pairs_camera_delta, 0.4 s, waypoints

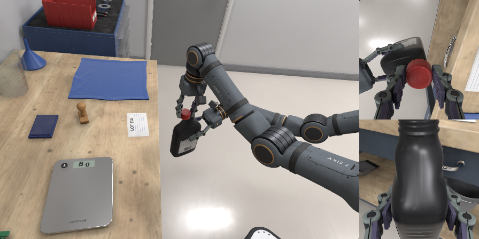R 37 52 983, -85 49 -18, -49 -64 59, 57. L 22 -27 844, -17 70 69, -95 7 -30, 38. Camera 1537, 14 -73 -67

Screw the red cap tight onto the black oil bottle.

R: position x=+1 y=-1 z=-1 rotation rx=-0.1 ry=-0.2 rz=+0.2 grip=-22 | L: position x=+35 y=-18 z=+20 rotation rx=-1.7 ry=-0.3 rz=-2.6 grip=-6
